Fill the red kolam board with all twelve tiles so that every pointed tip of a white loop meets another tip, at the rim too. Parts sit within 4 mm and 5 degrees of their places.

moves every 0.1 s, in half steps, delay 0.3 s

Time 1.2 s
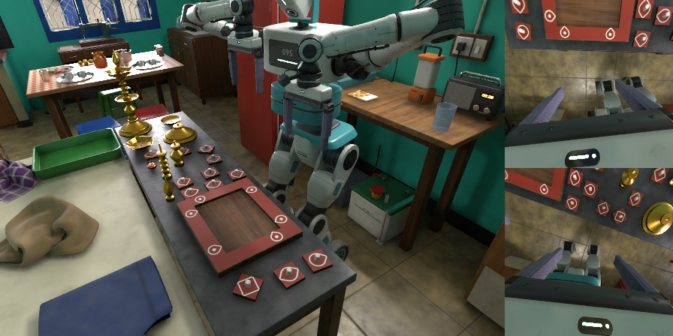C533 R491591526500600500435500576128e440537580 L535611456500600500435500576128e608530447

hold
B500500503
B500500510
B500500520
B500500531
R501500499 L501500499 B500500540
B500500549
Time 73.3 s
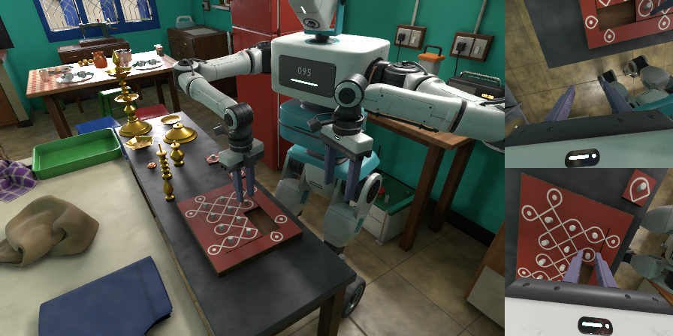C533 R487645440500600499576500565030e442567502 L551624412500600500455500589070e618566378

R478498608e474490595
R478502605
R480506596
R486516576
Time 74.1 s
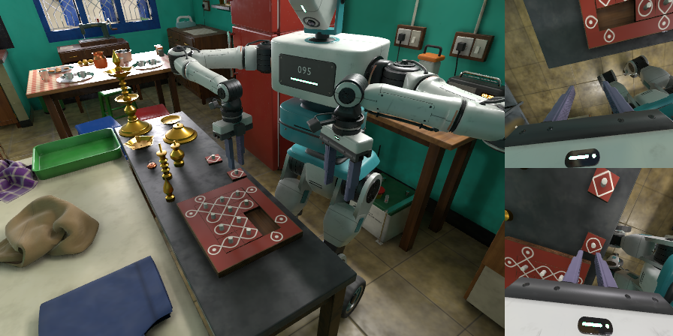C533 R479645480500600499576501565030e433567540 L551624412500600500455500589070e618566378

hold
hold
R500510500
R500520500
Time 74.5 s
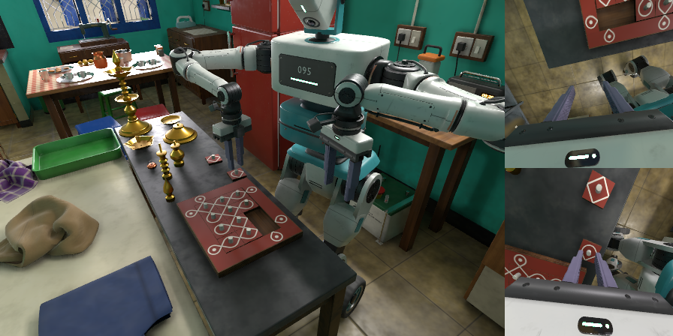C533 R479647482500600500576500565030e433568541 L551624412500600500455500589070e618566378

R500528500
R499528499
R500520500
R500512500
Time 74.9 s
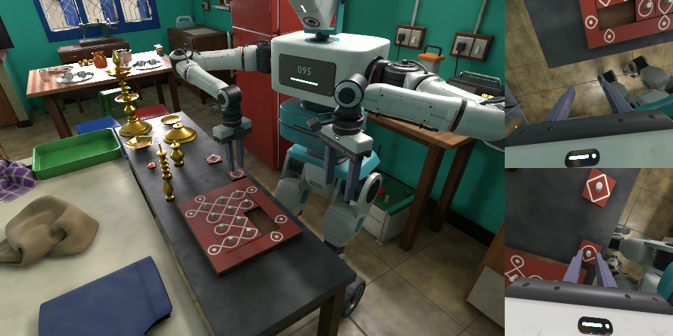C533 R479650482500600500576500565030e433569540 L551624412500600500455500589070e618566378

hold
hold
R500500500500500500479
hold
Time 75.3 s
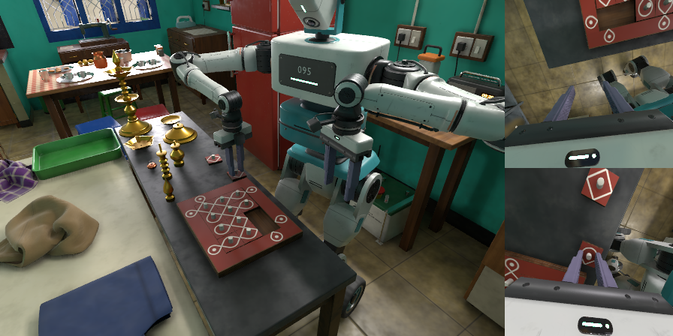C533 R478654482500600500576500565030e433572540 L551624412500600500455500589070e618566378

hold
hold
hold
hold
R500496500500500500497
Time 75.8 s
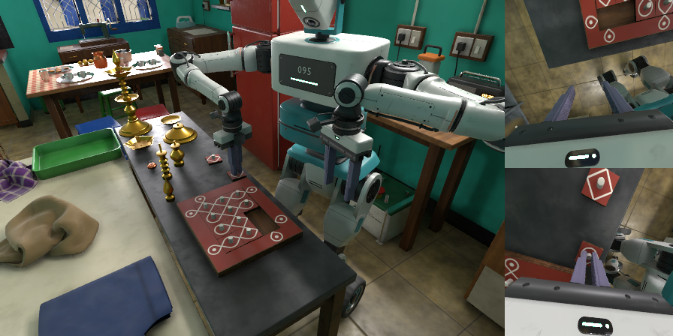C533 R478654482500600500576500565012e433572540 L551624412500600500455500589070e618566378

R500484500500502500497
R502470496500506500497
R506464483500518500497e498478480
R510466466501528501497
R513474455503534500497
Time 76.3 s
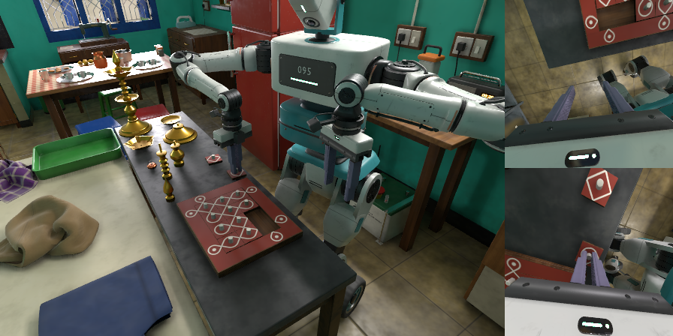C533 R478652482500600500577500564012e433571540 L551624412500600500455500589070e618566378

R515482448501538499497
R515488448500538500497
R515490445501538501497
R516494444503538500497
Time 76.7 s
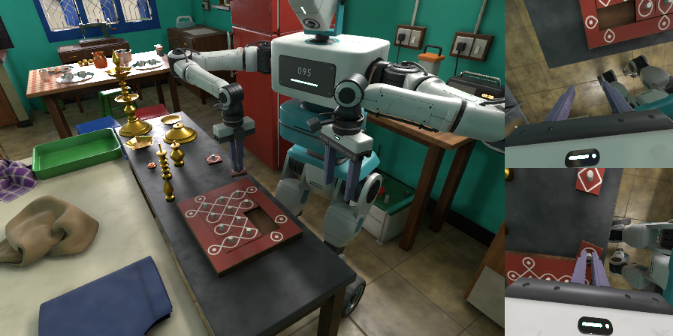C533 R481645473500600501590499543012e433567529 L551624412500600500455500589070e618566378

R516494444500536500497
R516494447500536500497
R516496447500538500497
R516498444500538500497e520496448
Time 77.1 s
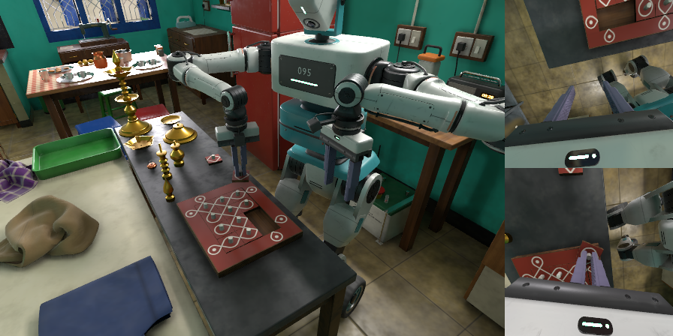C533 R485643461500600503599499516012e436567516 L551624412500600500455500589070e617566378

R516496444500538500497e520496454
R516496444500536500497e521496455
R516498444500536500497
R516498444501538499497
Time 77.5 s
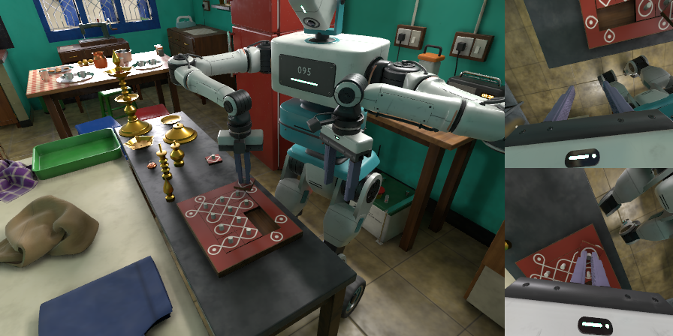C533 R488643451501600503600499490012e439567507 L551624412500600500455500589070e617566378

R516500447500538497497
R516500447499536499497
R518502445500536500497
R516506447500536500497
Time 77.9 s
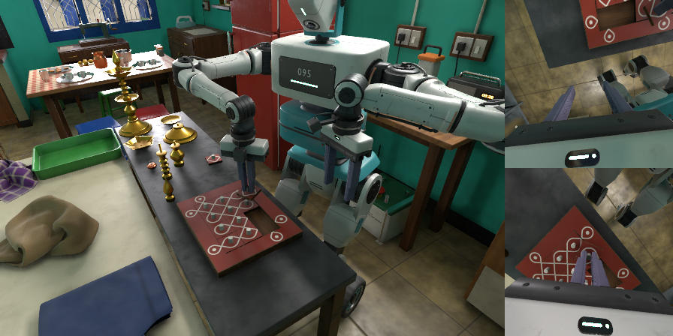C533 R491642438503600504593499463012e445567497 L551624412500600500455500589070e617567378

R514510451500534500497
R508512462499528499497
R507516475499520499497
R503516489500510500497
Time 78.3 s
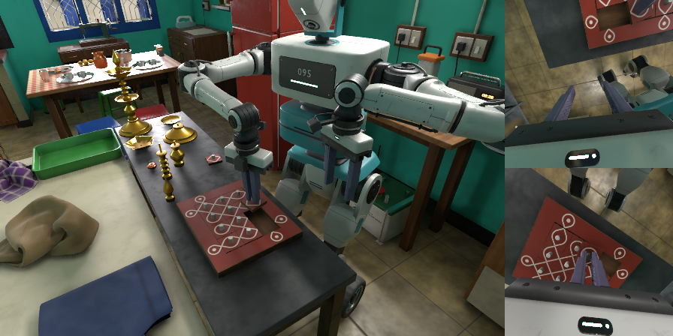C533 R495643427504600504579499439012e451568488 L551624412500600500455500589070e617567378

R502512496499504501497
R499506499499500501497
R500502500500500500497
R500500500500500500497
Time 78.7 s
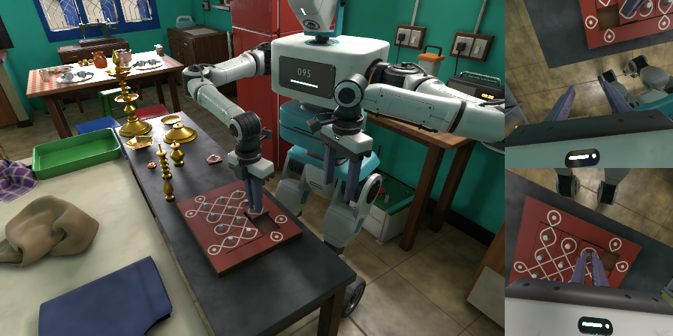C533 R496647422505600503570499429012e455571484 L551624412500600500455500589070e617567378

R500498500500500500497
R500498500500500500497
R500500500500500500497
R500502500500500500497
R500506500499500499497
R501508499499500499497
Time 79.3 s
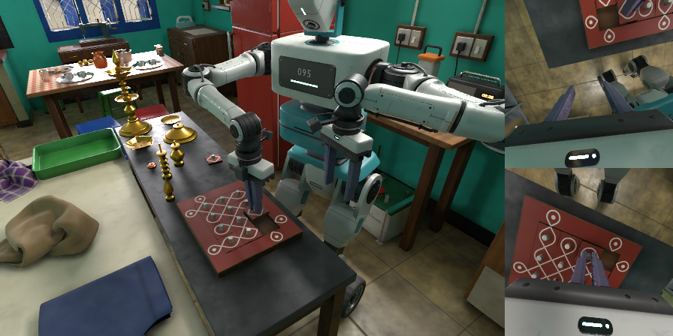C533 R496647422505600503570499429012e455571484 L551624412500600500455500589070e617567378

R500510500500500500497
R500508500501500501497
R499504499500500500497
R499504499499500501497
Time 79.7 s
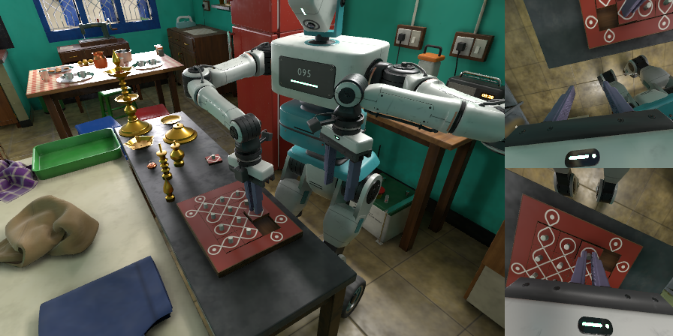C533 R496648422506600503570498429012e454571485 L551624412500600500455500589070e617567378

R499506501498500504497
R500510503496500507505
R500510503496500507500
R498508504497500506500
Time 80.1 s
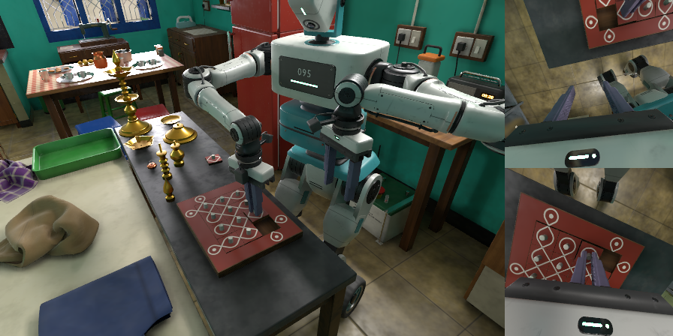C533 R496649422504600502570499429012e455572484 L551624412500600500455500589070e617567378

hold
R499502501500500500518
hold
hold
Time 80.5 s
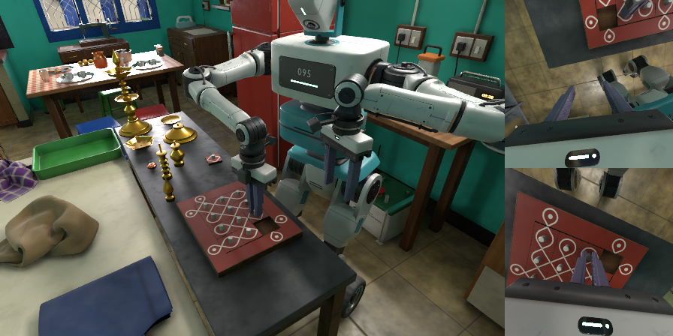C533 R496651423500600500571500429012e455572484 L551624412500600500455500589070e617567378

hold
hold
hold
R500490500
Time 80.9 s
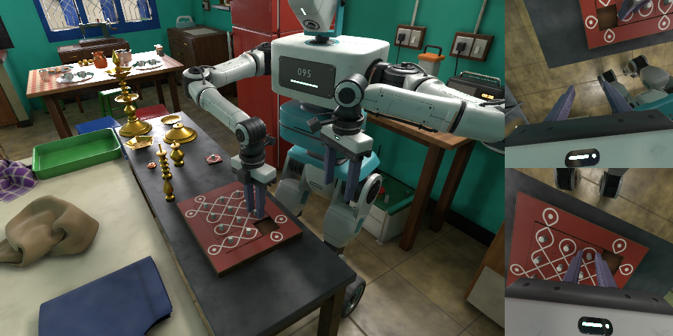C533 R496651423500600500570500429030e454572485 L551624412500600500455500589070e617567378

R500472500
R491462517
R479460545
R466470572
R459480591
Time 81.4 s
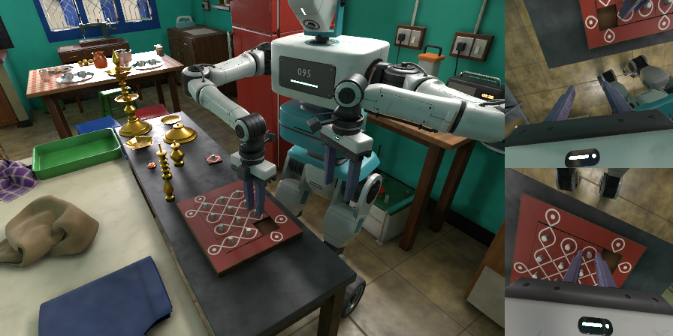C533 R495646424500600500570500429030e453569486 L551624412500600500455500589070e617567378

R455490599
R453496599
R451500600
R453500602
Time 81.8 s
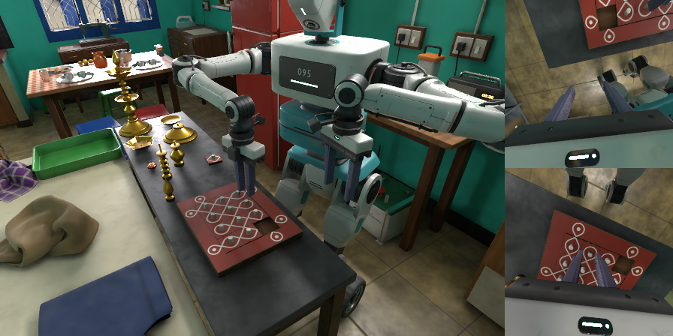C533 R487641442500600499571499429030e442566503 L551624412500600500455500589070e618567378

R454502600e475490608
R454502600e483490614
R454500600
R451502600
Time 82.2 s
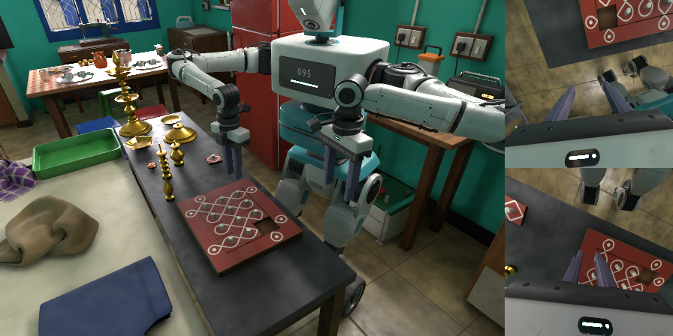C533 R477641461500600499570499429030e435566520 L551624412500600500455500589070e618567378

R451502600
R454502600
R454506597
R456510593
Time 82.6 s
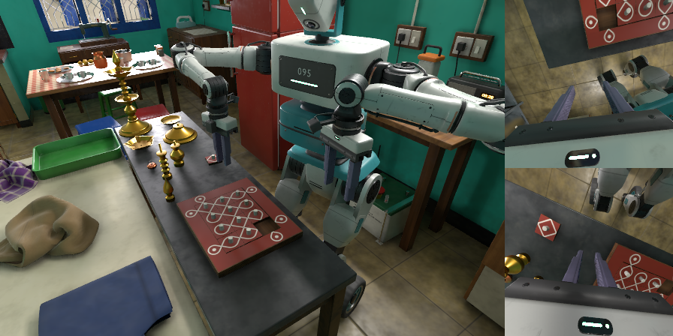C533 R467642483500600499571499429030e433565547 L551624412500600500455500589070e618567378

R463516581
R472522561
R482522536
R491516514
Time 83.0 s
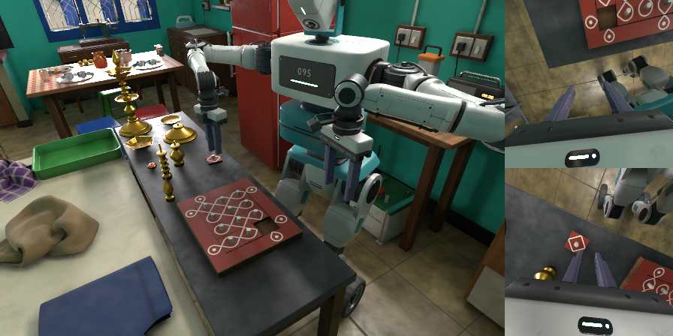C533 R457644505501600499571499429030e445569580 L551624412500600500455500589070e618567378

R497510503
hold
hold
hold
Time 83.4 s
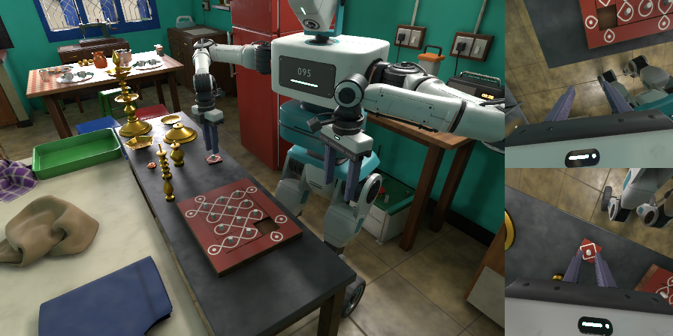C533 R454647510500600500571500429030e448569585 L551624412500600500455500589070e618567378

R501510499
R501520499
R500526500
R500528500
R500522500
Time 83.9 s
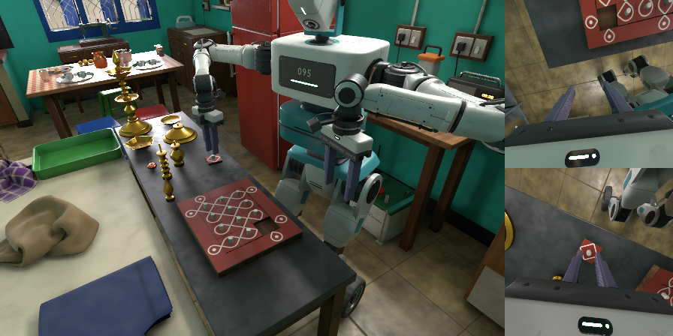C533 R454649510500600500571500429030e447570584 L551624412500600500455500589070e617567378

R500512500
hold
hold
R500498500500500500479
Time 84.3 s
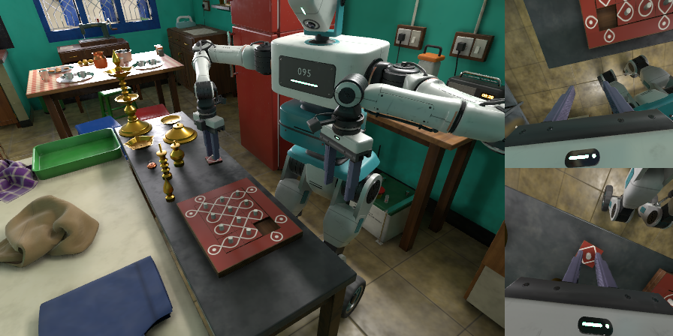C533 R454654510500600500571500429030e447571583 L551624412500600500455500589070e617567378

hold
hold
hold
hold
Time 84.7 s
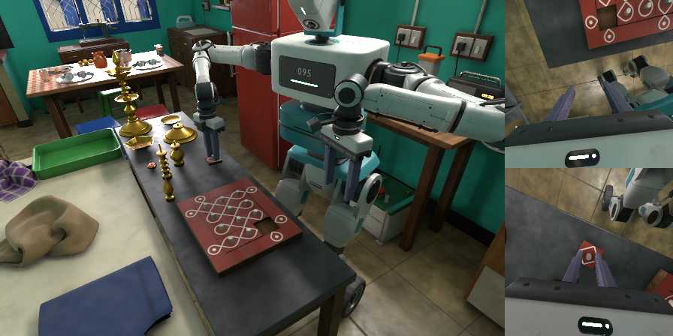C533 R454654510500600500571500429030e447571583 L551624412500600500455500589070e617567378

hold
R500498500
R501482499500500500497
R503466492500498500497
R515460467500498500497e477488469
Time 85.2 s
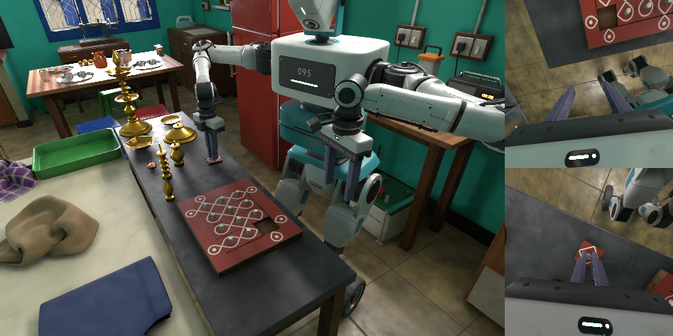C533 R454654510500600500570500429012e447571583 L551624412500600500455500589070e617567378

R531462436499498499497e456484432
R541472415499496499505e450482399
R546484405500496497500
R549490400
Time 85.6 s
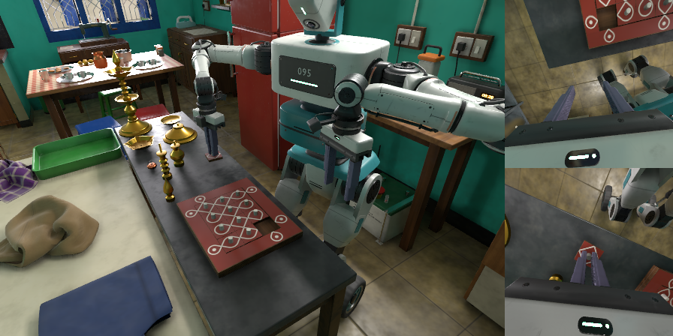C533 R457647505500600500571500430012e442568576 L551624412500600500455500589070e617566378

R550494398497498497500
R550496398496496496500e486494379
R549496400497496497500e496492381
R547494398497496497500e505496386
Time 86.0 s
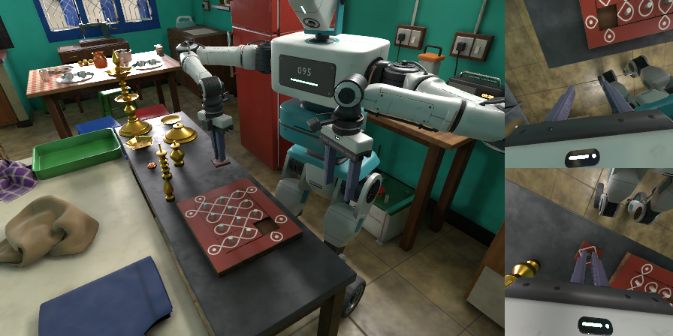C533 R467644485501600500573499431012e433567548 L551624412500600500455500589070e617566378

R550494398497496497500e517498386
R549496400497496497500
R549496400
R549496400497496497500
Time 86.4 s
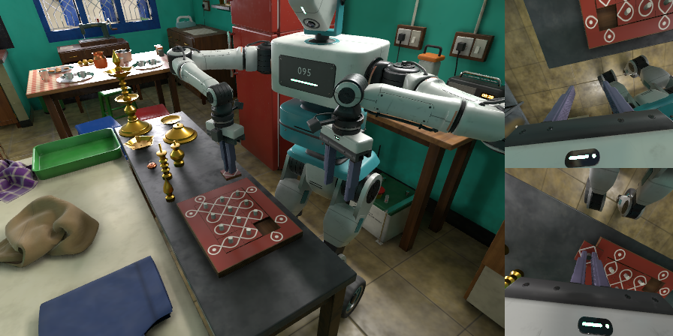C533 R478643463504600499575497434012e435565522 L551624412500600500455500589070e617567378

R549496400497496497500
R549498400497496497500
R549500400496496498500
R546504403496496498500
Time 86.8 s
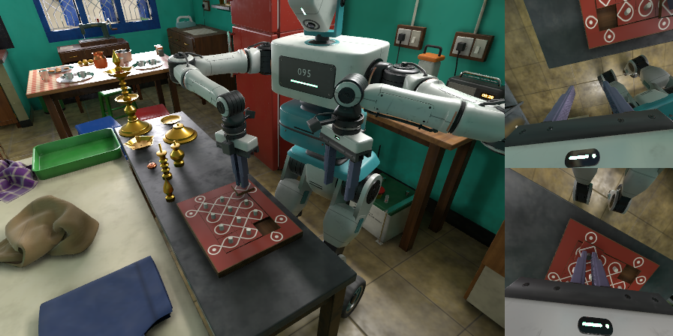C533 R487642444506600499576495435012e440566505 L551624412500600500455500589070e617567378

R541508409
R531514428499498499500
R522520450
R509520475497498500500
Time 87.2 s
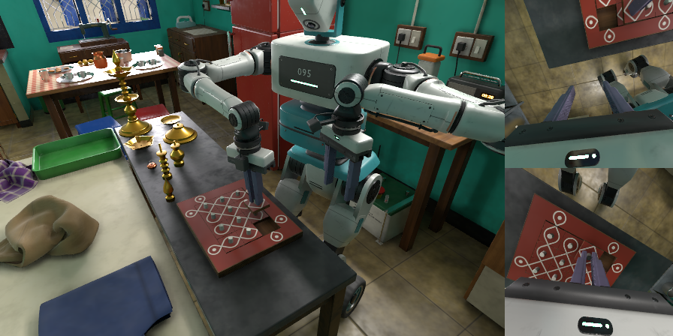C533 R499642420508600499578493438012e457569482 L551624412500600500455500589070e617567378

R500514492
R497508500
hold
hold
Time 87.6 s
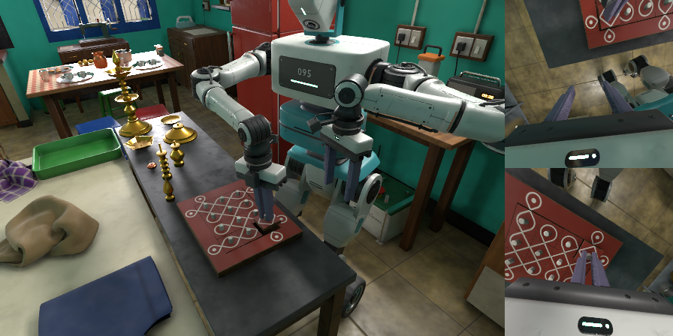C533 R504646410508600498579493439012e462571477 L551624412500600500455500589070e617567378

hold
R499502501
R499506501
R499510501
R499510501
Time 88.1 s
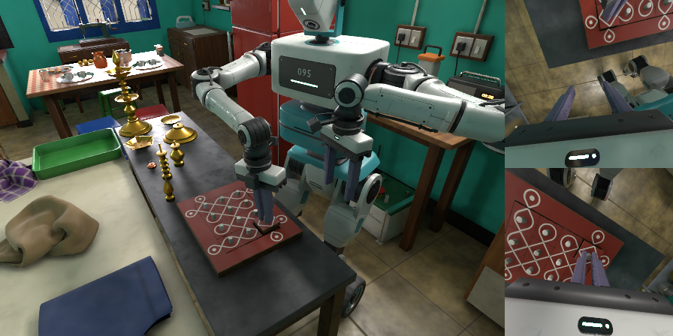C533 R503646411508600498579492439012e462571478 L551624412500600500455500589070e617567378

hold
R497502500
R497506500500500503500
R500512500501500507500
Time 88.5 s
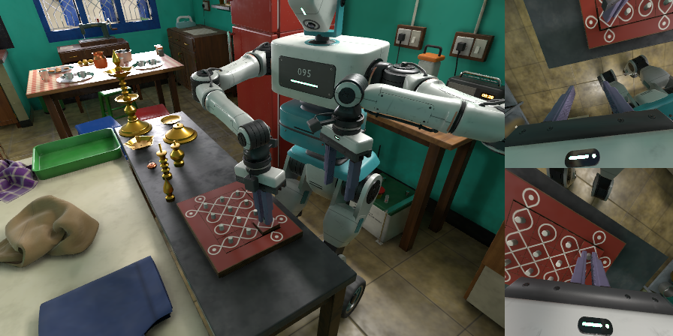C533 R503648411508600498579492439012e462572478 L551624412500600500455500589070e617567378

R500512500502500511500
R500510500504500513500
R500506500
R500504500501500501518
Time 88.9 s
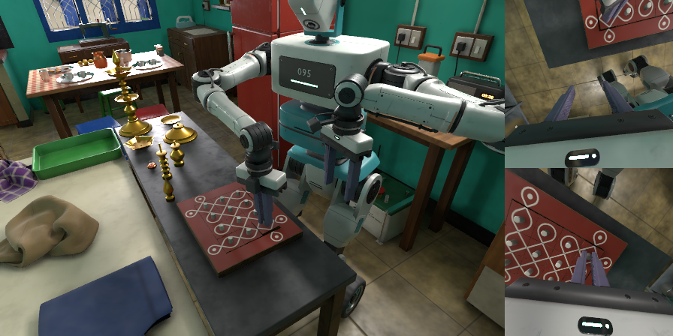C533 R503650411505600499579495439012e463573477 L551624412500600500455500589070e617567378

hold
hold
hold
hold
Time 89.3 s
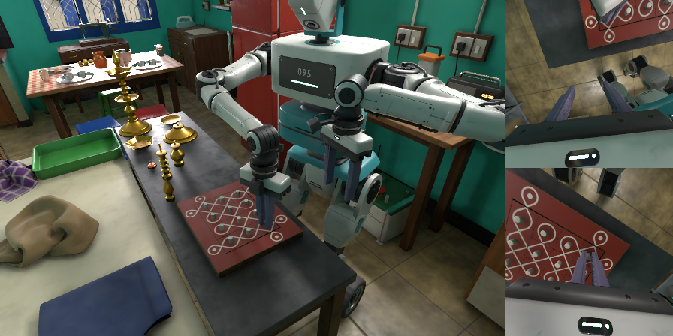C533 R503651411500600500579500439012e466572475 L551624412500600500455500589070e617567378

hold
R500496500
R500482500
R501464501
R502440511
